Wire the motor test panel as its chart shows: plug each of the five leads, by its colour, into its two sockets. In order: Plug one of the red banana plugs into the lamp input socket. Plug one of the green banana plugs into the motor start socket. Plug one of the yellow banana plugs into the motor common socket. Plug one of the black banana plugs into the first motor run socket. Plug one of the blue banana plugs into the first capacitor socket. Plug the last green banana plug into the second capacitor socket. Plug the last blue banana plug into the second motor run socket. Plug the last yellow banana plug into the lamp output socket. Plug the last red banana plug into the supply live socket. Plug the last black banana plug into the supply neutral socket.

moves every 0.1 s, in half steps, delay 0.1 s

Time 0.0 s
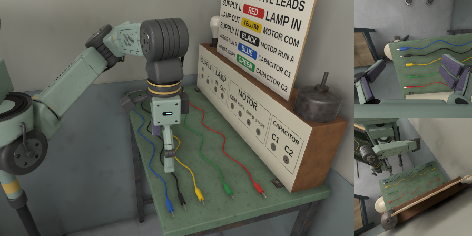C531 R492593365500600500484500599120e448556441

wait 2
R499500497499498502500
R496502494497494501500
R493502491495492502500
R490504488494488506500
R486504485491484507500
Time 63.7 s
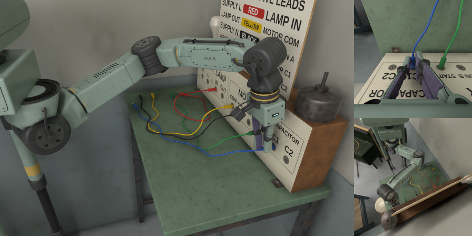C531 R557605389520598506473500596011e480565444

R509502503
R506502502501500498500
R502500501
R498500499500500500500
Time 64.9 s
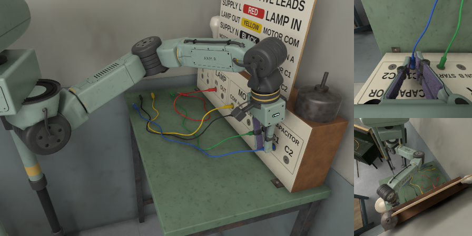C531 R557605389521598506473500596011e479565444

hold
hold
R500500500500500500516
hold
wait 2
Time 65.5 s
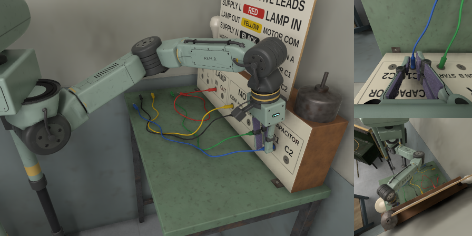C531 R557605389521598506473500596018e479565444

hold
hold
R498498499
R496496499
R492488499499500502500
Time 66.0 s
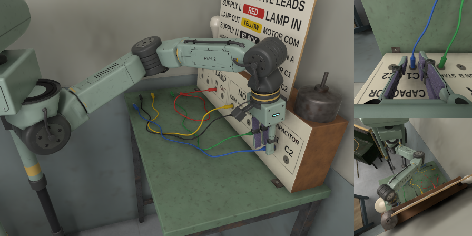C531 R557605389521598506473500596027e479565444

R485472499
R472460513500494500500
R452464546500482500500
R437476582500470500500e434480559
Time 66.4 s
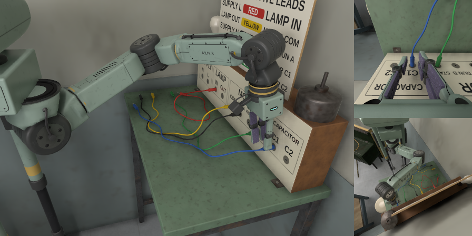C531 R553599390520598507470500595027e475562448

R431488603499464502500e420486569
R432496614499462502500e414492569
R437502618499462502500e414500563
R442504620499460502500e415502554
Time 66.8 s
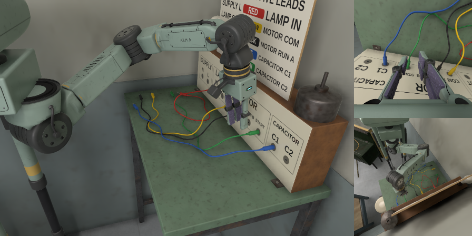C531 R539597411518598511447500585027e458560461

R446504623499460502500e417504547
R447504625499460502500e417506543
R447502624502460501500e421506536
R447504619502462501500e424504528
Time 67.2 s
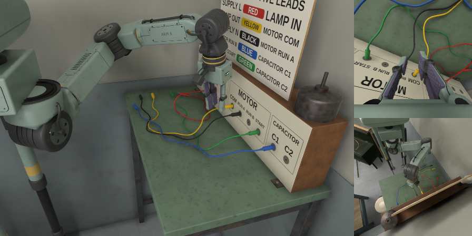C531 R529598433515598514428501569027e444561469

R446504621502462501500e425506524
R447504619499462502500e429506519
R449504620499460502500e435506515
R448504622502460501500e441506511
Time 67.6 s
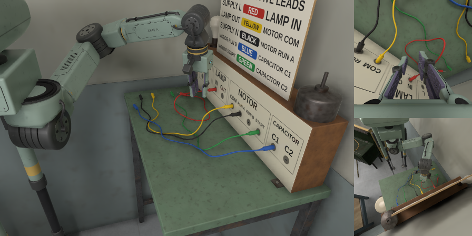C531 R518598458510598518412500547027e429562474

R449504620502462501500e446506508
R448508617502462501500e453506507
R448518617500458500500e457510506
R454536605500456500500e468518508
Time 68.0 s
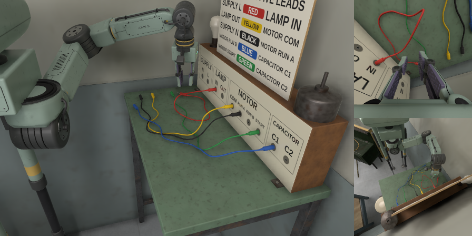C531 R505600486504598520401500517027e415564476

R461558586502454501500e478524509
R472568560502458501500e487524508
R483562536502468501500
R491542518502480501500
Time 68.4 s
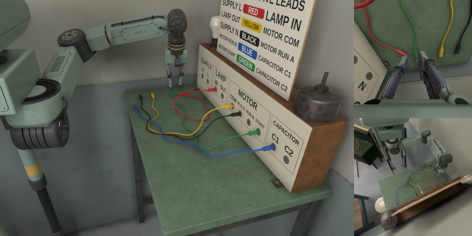C531 R498611502497598520401500486027e412569478

R497518508502490501500
hold
R500500500
hold
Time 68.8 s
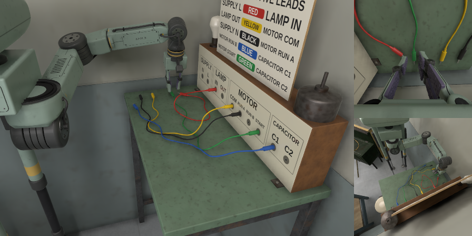C531 R497615504495598521402500479027e412570478

hold
R498514499500496500500
R498528499500490500500
R498532499498490499500
R498524499
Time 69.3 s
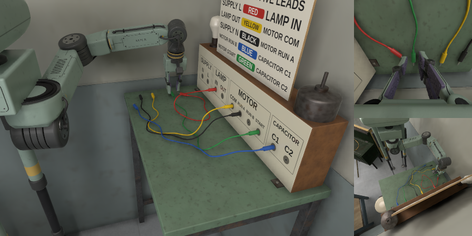C531 R497619504494598520403500475027e412573479

R498520499500498500500
R500516500
R500512500
hold
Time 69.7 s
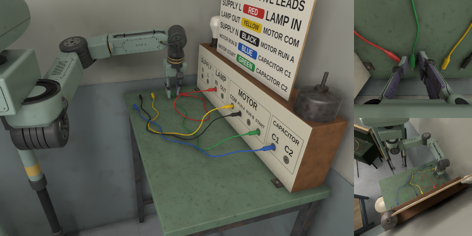C531 R496622504494598520403500474027e411574479

hold
hold
hold
R500504500500500500473
hold
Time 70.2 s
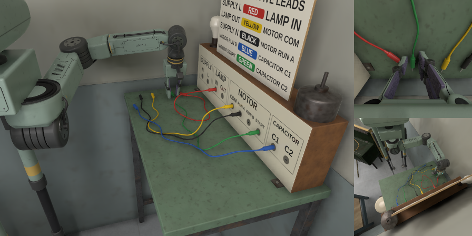C531 R496622504494598520404499474026e411574479

hold
hold
R502504501
hold
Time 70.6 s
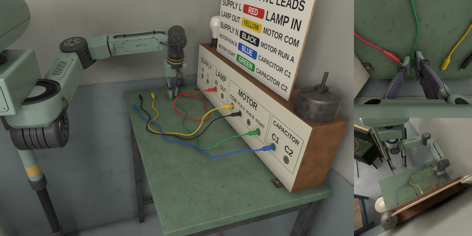C531 R496623503494598520403499474011e411574479

hold
hold
R503492499
R504470495501502498500e499480496
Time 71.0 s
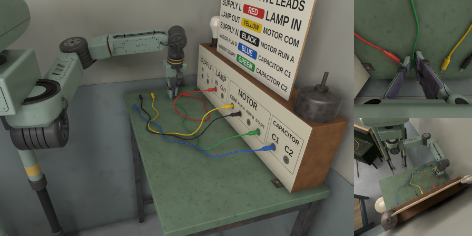C531 R496622503494598520404499474011e411574479

R509442480501514498500e503468492
R515418457500534500500e506460489
R527416431499548502500e513462488
R536430411499550502500e521466488
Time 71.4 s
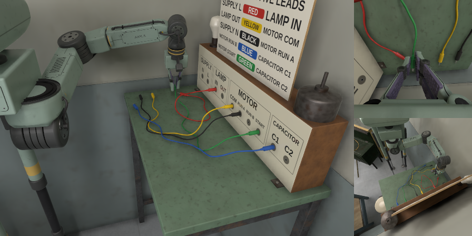C531 R499608495499598521400500494011e412567477

R543452392500548500500e531478492
R546476383500542500500e538486494
R548492377498538499500e547492493
R548496377497538501500e556494492
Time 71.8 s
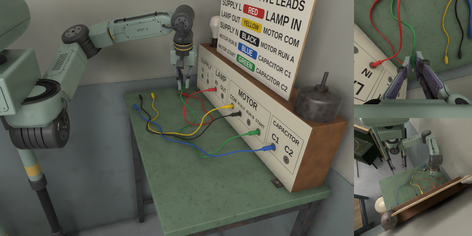C531 R509601472505598521403500525011e420563476

R548496373498538499500e562492488
R550498371500538500500e569492484
R549498375500536500500e573494481
R548498377498536499500e576494476
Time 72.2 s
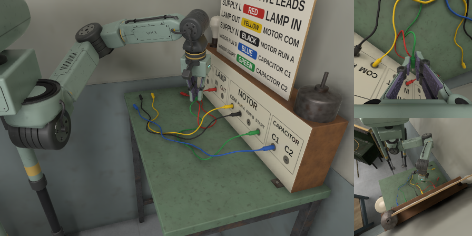C531 R518601449509598519412499547011e430562474

R549498373498538499500e580494471
R548498377498538499500e580494465
R548496377498538499500e583494457
R548496373500538500500e586494450
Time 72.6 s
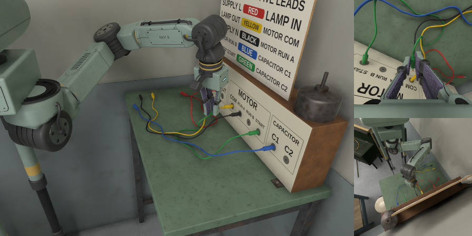C531 R528600424514598515428500569011e447560468

R547498374500536500500e583496447
R547498374498536499500e581496440
R549498375499538497500e579500435
R549496373499538497500e577502428
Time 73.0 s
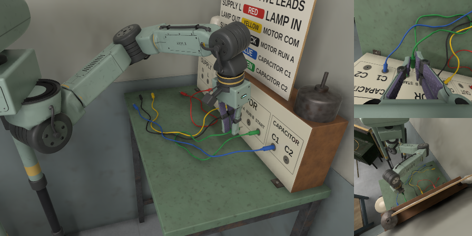C531 R540599394517598511451499587011e469559452

R547500385499536497500e570504427
R544504401498532499500e557506435
R541514434498522499500
R540526465
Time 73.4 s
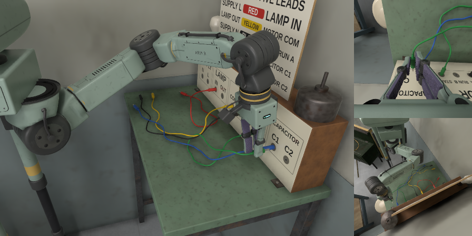C531 R549600374519598506471500596011e481560439

R534530493501502498500
R526524505
R514514503
R506506502
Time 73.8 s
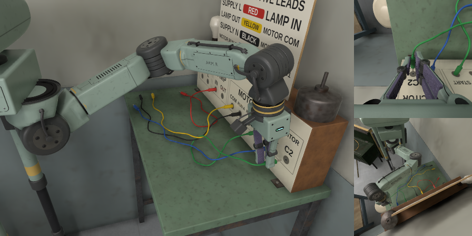C531 R554605373520598506472500596011e484563437

hold
hold
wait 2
R504500501
R508500503
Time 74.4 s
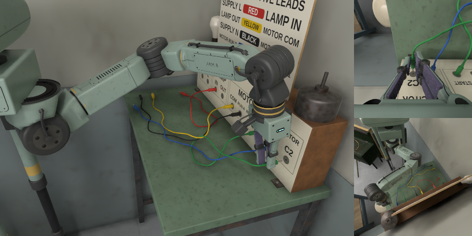C531 R554605373520598506472500596011e484563437

R511500504
R511500504
R511498504
R511498504
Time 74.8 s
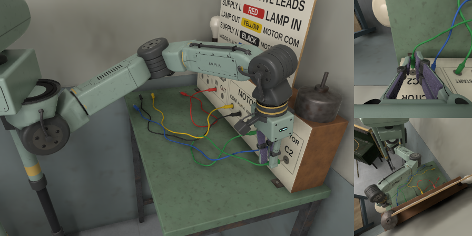C531 R556605374520598506472500596011e485564436

R511500504
R511500504
R511500504501500498500
R513500505
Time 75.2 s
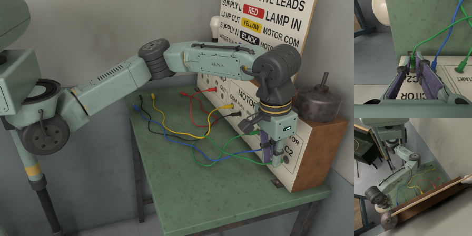C531 R558605375520598506473500596011e486564435

R515500505501500496500
R515500505501500496500
R515500505
R517500506500500494500
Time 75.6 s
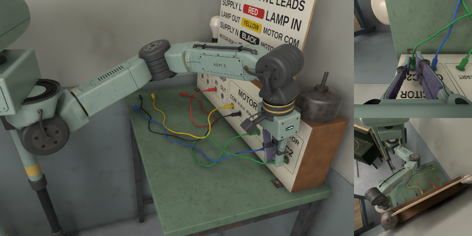C531 R560605375520598506473499596011e486565435

R521500507
R517500506
hold
R509500503501498496500
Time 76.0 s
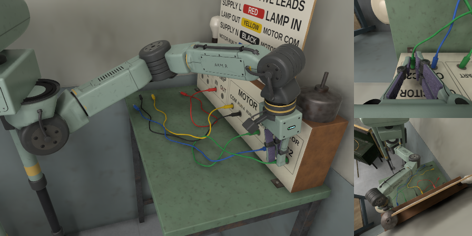C531 R561605376520598506473500596011e486565434

R506500502501498498500e499492497
R502500501e495492502
R498498499498500499500
hold
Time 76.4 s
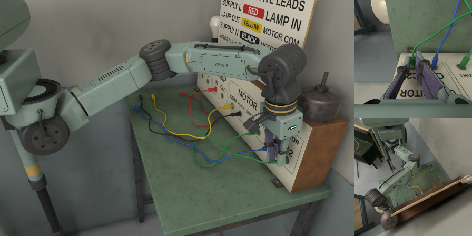C531 R561605376520598506473500596011e486564434

R498498499500500500500
hold
hold
hold
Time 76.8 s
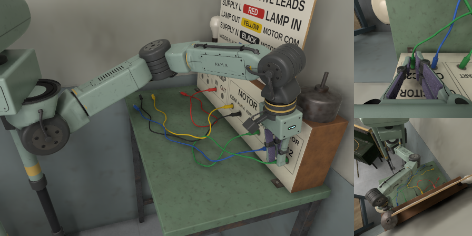C531 R561605376520598506473500596011e486564434

R496498499500500500516
hold
hold
hold
hold
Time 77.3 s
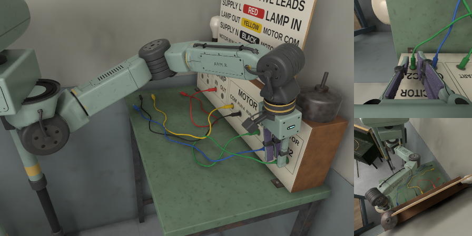C531 R561605375520598506473500596027e486564434

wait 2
R502498501
R497488501
R487472500
R469460510500494500500
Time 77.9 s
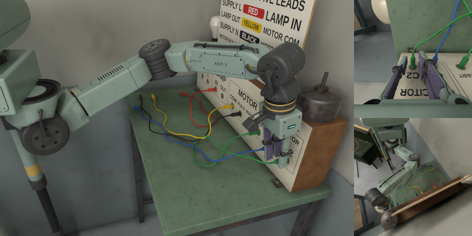C531 R561604376520598506473500596027e486564434

R444464537500480500500
R423474566500466500500e442472562
R414488586499458502500e427474574
R409496593499456502500e419482577
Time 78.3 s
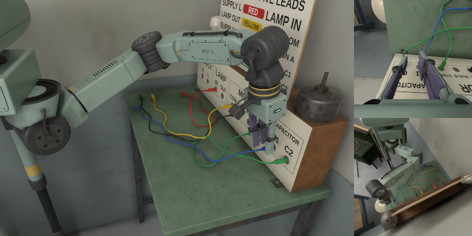C531 R550597382520598508461500592027e479559442

R408502597499454502500e416488576
R408504597499454502500e411492570
R410504597501454503500e408494563
R410504597501454504500e403496557
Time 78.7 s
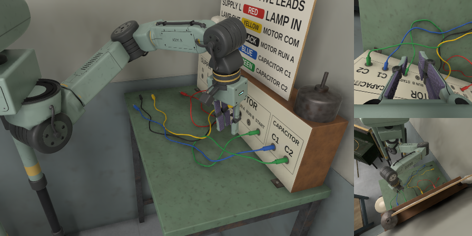C531 R529597404516598514431501573027e456556461

R408504597499454504500e398500553
R408504597499454502500e394502547
R407504599499454502500e388504541
R409504595499456502500
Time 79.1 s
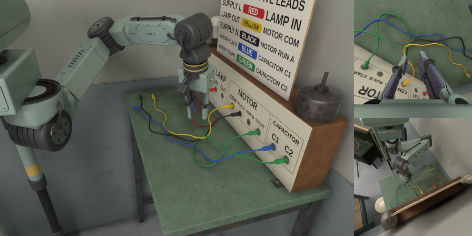C531 R511598423511598518412501547027e434556470

R408504597501454503500
R408504597501454503500
R408504597499454502500e384512510
R411504596499454502500e387512500
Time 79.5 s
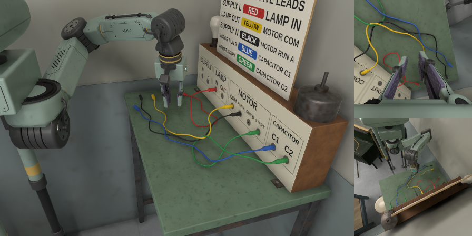C531 R492599443504598521401501517027e410559475

R411504596499454502500e392514493
R411512594501454503500e400518490
R418528587501450503500e401494475
R433546569499450502500e419486471
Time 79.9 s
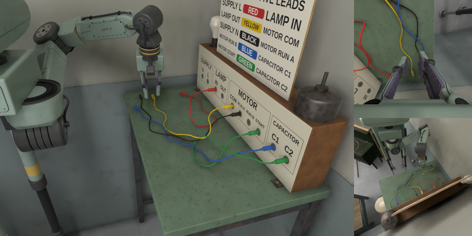C531 R476600460498598520401500488027e393562473

R449560554500450500500e443498480
R464562536502456501500e469512493
R477552524502466501500e484512498
R487532512500480500500e492506499
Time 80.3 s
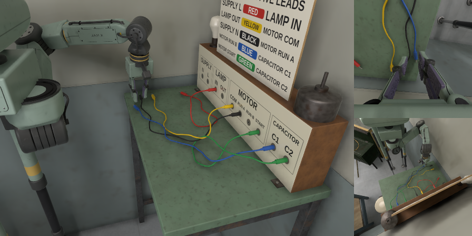C531 R464611471491598518410500455027e381562469

R496514505500492500500
R499504502
hold
hold
